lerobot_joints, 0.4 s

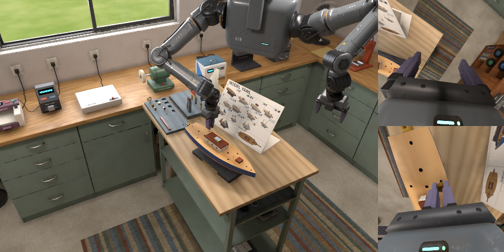R joints 48 37 -101 115 -68 -45 96, 229 -141 168, 0 0 -100, -92 40 0, 14. L joints -23 130 0 128 -62 26 124, 266 428 459, -34 5 -94, 21 98 -3, 94. Torso joints 774. Base. Camera 1525 402 1237, -71 -37 -61, -46 89 0
{"right_j1.pos": 48.2, "right_j2.pos": 36.7, "right_j3.pos": -101.2, "right_j4.pos": 114.8, "right_j5.pos": -68.2, "right_j6.pos": -45.3, "right_j7.pos": 95.7, "right_grip.pos": 15, "left_j1.pos": -23.4, "left_j2.pos": 130.0, "left_j3.pos": -0.1, "left_j4.pos": 128.2, "left_j5.pos": -62.1, "left_j6.pos": 26.0, "left_j7.pos": 124.0, "left_grip.pos": 100, "t1.pos": 773.8, "forward.pos": 0.0, "left.pos": 0.0, "turn_left.pos": 0.0}

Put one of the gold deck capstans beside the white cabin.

{"right_j1.pos": 46.8, "right_j2.pos": 36.6, "right_j3.pos": -101.8, "right_j4.pos": 112.1, "right_j5.pos": -64.6, "right_j6.pos": -45.8, "right_j7.pos": 91.8, "right_grip.pos": 0, "left_j1.pos": -23.4, "left_j2.pos": 129.9, "left_j3.pos": -0.1, "left_j4.pos": 128.2, "left_j5.pos": -62.0, "left_j6.pos": 26.1, "left_j7.pos": 124.0, "left_grip.pos": 100, "t1.pos": 773.8, "forward.pos": 0.0, "left.pos": -0.2, "turn_left.pos": 0.0}
